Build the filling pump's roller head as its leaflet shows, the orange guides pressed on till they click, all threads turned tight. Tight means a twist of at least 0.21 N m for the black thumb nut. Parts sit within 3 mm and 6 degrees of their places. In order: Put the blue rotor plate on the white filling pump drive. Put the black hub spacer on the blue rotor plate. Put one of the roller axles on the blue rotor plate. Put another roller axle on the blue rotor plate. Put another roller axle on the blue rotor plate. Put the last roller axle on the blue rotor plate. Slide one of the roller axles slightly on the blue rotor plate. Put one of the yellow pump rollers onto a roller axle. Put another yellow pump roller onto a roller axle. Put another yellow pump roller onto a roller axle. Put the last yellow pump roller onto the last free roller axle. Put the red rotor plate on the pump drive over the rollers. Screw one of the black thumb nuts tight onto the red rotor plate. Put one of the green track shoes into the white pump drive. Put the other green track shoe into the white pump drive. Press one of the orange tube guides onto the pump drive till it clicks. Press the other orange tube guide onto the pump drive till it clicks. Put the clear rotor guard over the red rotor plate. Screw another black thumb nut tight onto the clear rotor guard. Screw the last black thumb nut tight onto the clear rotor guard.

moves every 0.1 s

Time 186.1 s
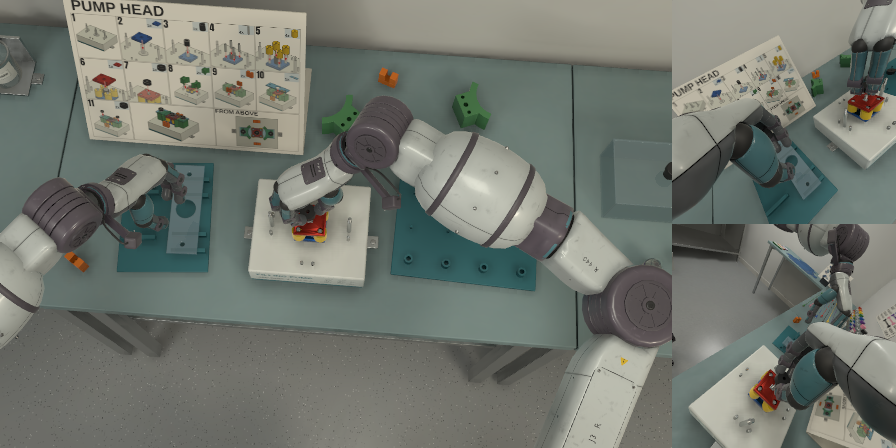C571 R493818362500600500402500481015t521539652i533573654m509575655e611778311 L433817362521598493468500405028t522466653i534418654m509417655e339774254

R500507501494500499500
R500511502492500499500e492506505
R501512503492499499500e491504505
R501510502495500499500e495504503
R500508500498500499500
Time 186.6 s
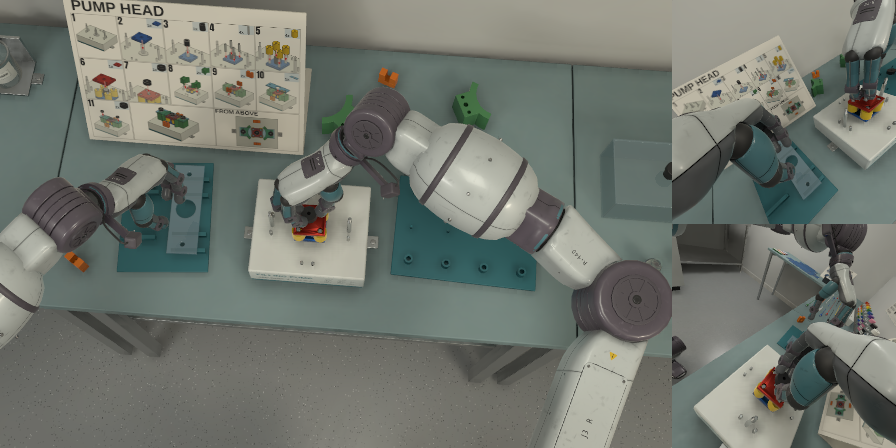C571 R493822362502599489402500480015t521539652i534573654m509575655e608780313 L433817362521598493468500405028t522466653i534418654m509417655e339774254

hold
hold
R500500500
Rt501516496
hold
